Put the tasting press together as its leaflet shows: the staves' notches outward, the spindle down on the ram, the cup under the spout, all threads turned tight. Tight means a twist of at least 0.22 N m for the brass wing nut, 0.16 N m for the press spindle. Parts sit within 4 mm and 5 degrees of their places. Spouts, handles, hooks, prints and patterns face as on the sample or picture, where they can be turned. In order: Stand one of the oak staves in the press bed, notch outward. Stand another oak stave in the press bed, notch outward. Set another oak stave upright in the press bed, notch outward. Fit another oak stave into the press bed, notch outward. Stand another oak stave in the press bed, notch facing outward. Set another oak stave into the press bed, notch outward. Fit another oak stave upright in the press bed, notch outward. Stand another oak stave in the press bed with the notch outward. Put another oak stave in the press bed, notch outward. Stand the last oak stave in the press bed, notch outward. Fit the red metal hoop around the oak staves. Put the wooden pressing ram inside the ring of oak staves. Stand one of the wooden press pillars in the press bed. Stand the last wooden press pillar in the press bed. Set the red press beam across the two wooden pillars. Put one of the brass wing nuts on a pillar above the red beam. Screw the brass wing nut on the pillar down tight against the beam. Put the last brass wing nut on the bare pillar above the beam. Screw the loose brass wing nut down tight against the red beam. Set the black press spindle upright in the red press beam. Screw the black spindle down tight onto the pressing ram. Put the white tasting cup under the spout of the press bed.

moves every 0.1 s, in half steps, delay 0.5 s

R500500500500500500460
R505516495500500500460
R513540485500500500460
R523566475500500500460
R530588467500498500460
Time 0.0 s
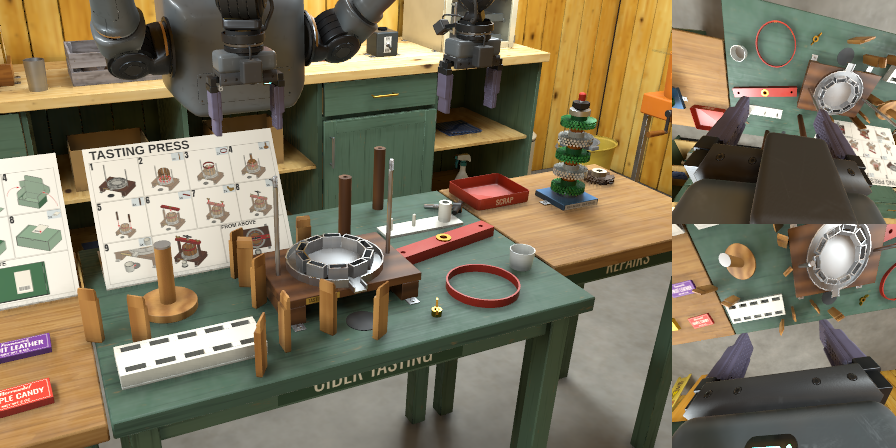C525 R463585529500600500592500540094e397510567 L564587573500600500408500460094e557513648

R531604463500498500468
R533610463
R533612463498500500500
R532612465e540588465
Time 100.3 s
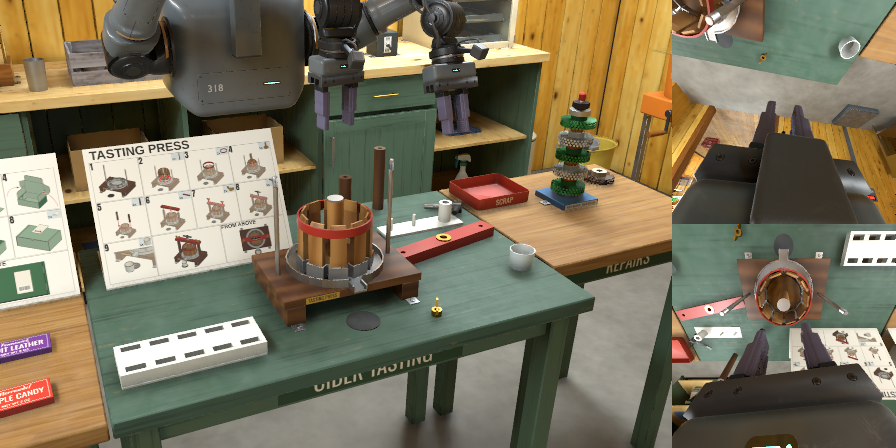C525 R500593566499600501417500444047e425513575 L560599573514594468592500540024e575530663

R500462500e500460500 L500462500e500460500
R500462500e500460500 L500462500e500460500
R500460500e500460500 L500460500e500460500
R500462500e502462500 L500462500e500460500
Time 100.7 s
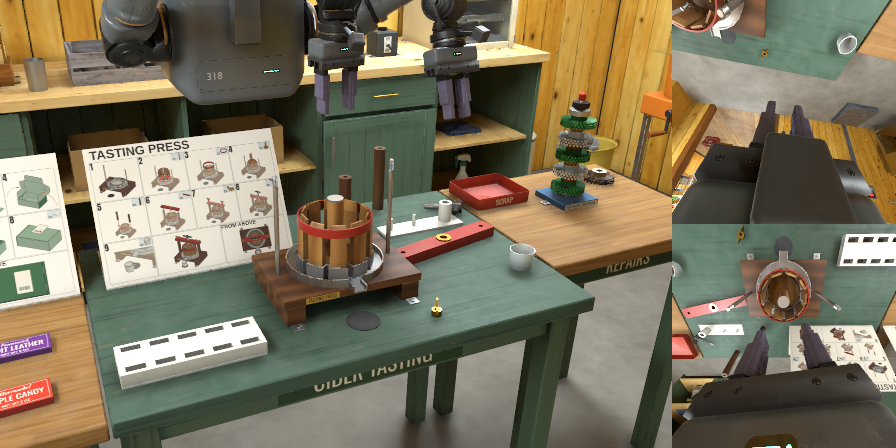C525 R500585565500600501417500444047e425505575 L560590573514594468592500540024e574522664

R500462500e502462500 L500462500e500462500
R500464500e500462500 L500464500e502462500
R500460500e500460500 L500460500e500460500
R500460500e500460500 L500460500e500460500
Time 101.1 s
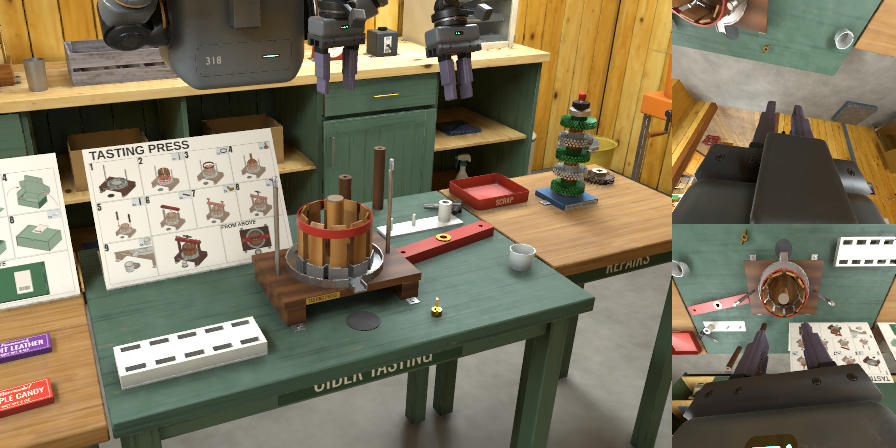C525 R500575565500600501417500444047e425496576 L560581573514594468592500540024e574513664

R500460500e500460500 L500460500e500460500
R500460500e500460500 L500460500e500460500
R500462500e502462498 L500462500e500462500
R500464500e502462498 L500464500e502462500
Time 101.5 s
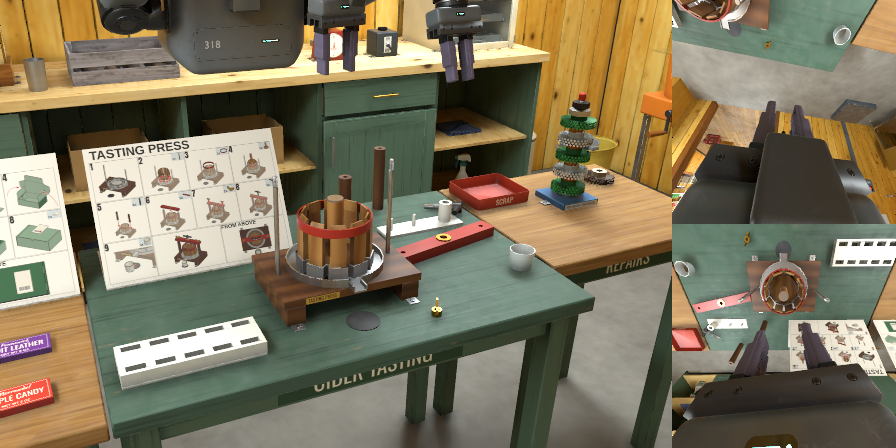C525 R500566565500600501417500444047e425485575 L560571573514594468592500540024e574502664

R500472500e501464496 L500472500e502464500
R500482500e501476496 L500482500e502474500
hold
hold
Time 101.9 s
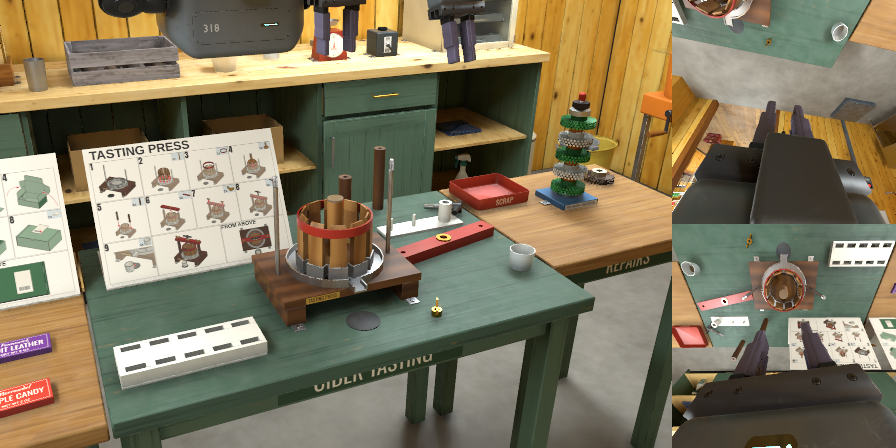C525 R500558565500600501417500444047e425479576 L560563573514594468592500540024e574495664

hold
hold
hold
B499498501
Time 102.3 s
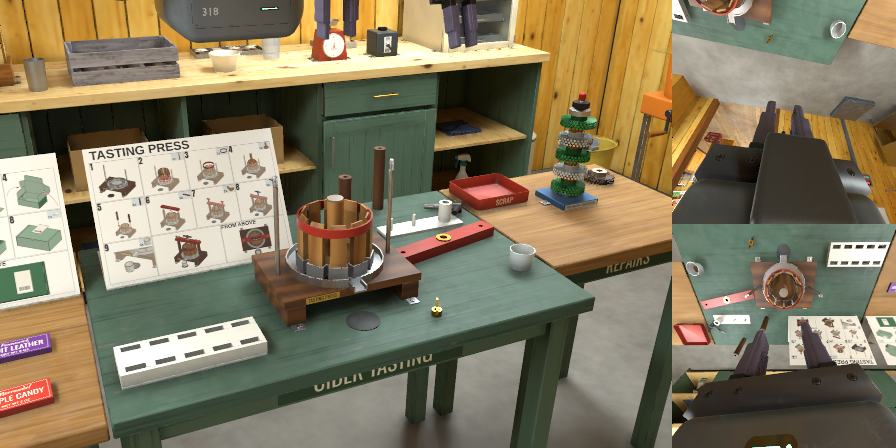C525 R500552565499600501417500444047e425471575 L560557573514594468592500540024e575488663

B492491508
B483479518
B474468527
B469461533
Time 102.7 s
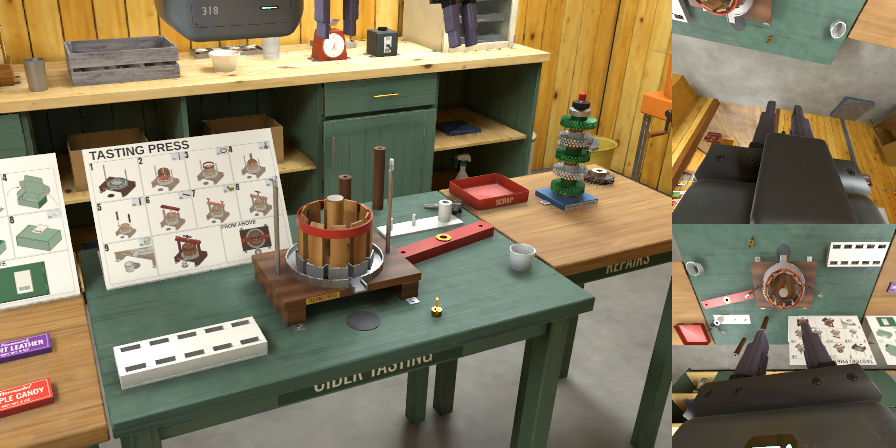C525 R500552565499600501417500444047e425471575 L560557573514594468592500540024e575488664

B468460534
B471464530
B478474523
B488486512
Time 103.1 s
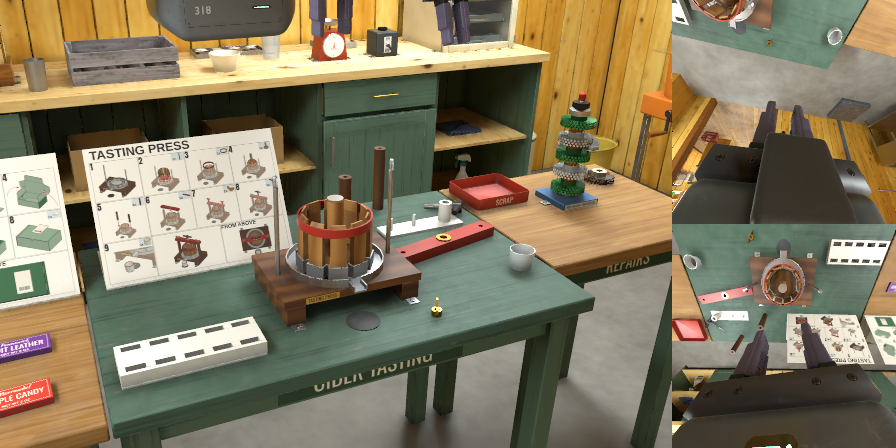C525 R496551570499600501419500441047e422471576 L556557579515594469590500543024e569488668

hold
hold
hold
hold
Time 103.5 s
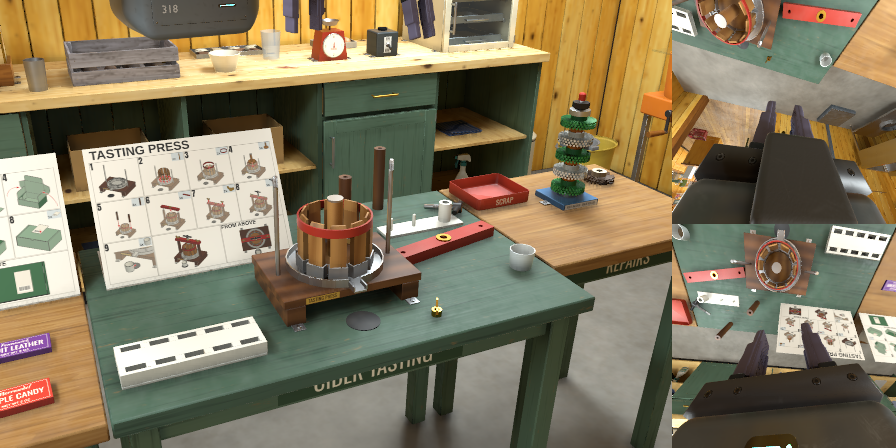C525 R484552581499600501425500434047e410471580 L542557596518594470586500552024e547488686

hold
R497502496 L498504500500498500529
R480510482498502498500 L486526509501492504500
R460520463495502497500 L469554519504482509500
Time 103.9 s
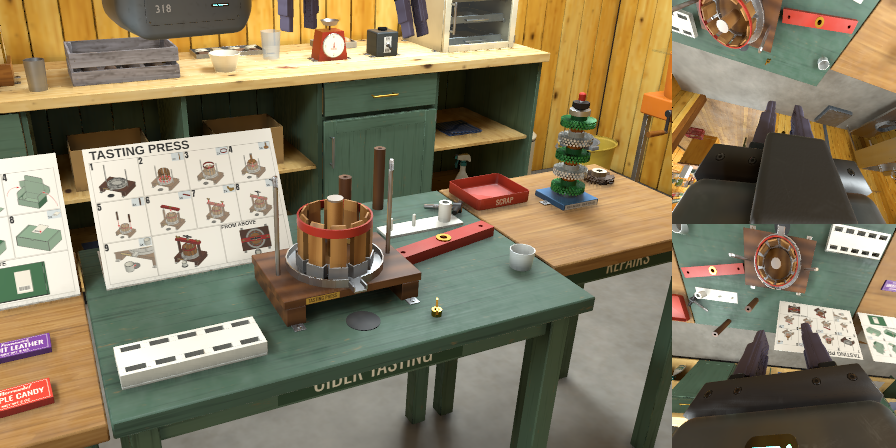C525 R483551582499600501426500433047e407471580 L540557598519594471585500553024e542488690

R438530445493504495500 L455582528505472515500
R424538430491506494500 L447602531506466517500e512528481
R417542423491506494500 L442612534508462517500e513530473
R415544424491506494500 L440612537510462516500e511534465
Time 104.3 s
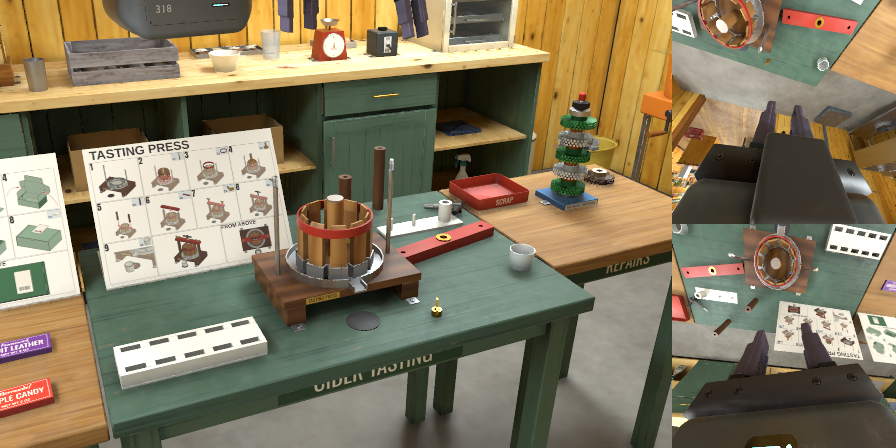C525 R482552581500600501426500433047e407471580 L540558598519594471584500554024e542488690

R415546424491506494500 L442614536510462516500e510538459
R417546423491504494500 L442614534509460514500
R416546421491506494500e414522467 L446616534509460514500e513566454
R415550424491506494500e415526473 L447616531511460514500e511578455
